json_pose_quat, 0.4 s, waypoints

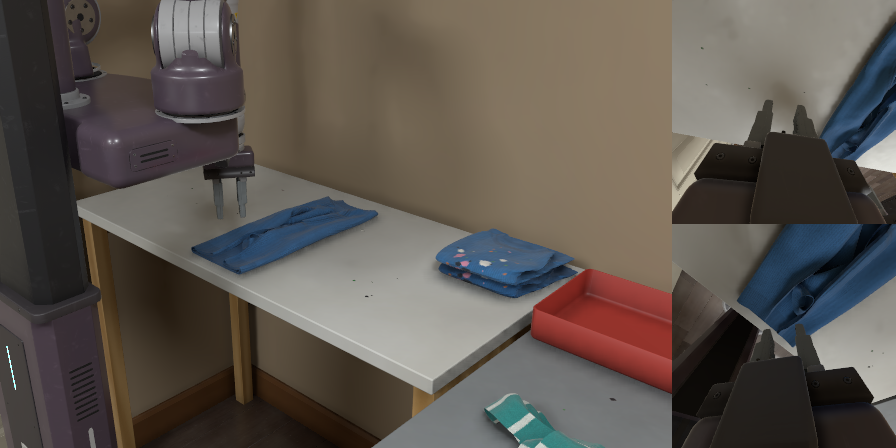R 257 1 100, -1 -1 -100, 82 -57 0, 32. L 421 226 116, -1 0 -100, 8 -100 0, 32. Base. Camera -581 -1050 624, 68 63 -38, 68 -74 0
{"right": {"position": [0.257, 0.001, 0.100], "rotation": [0.002, 0.885, 0.465, -0.008], "gripper": 0.032}, "left": {"position": [0.421, 0.226, 0.116], "rotation": [0.002, 0.999, 0.038, -0.004], "gripper": 0.032}, "base": [0.000, 0.000, 0.000]}

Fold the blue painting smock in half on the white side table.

{"right": {"position": [0.244, -0.047, 0.087], "rotation": [0.002, 0.796, 0.605, -0.006]}, "left": {"position": [0.370, 0.190, 0.110], "rotation": [0.001, 0.979, -0.205, -0.004]}}
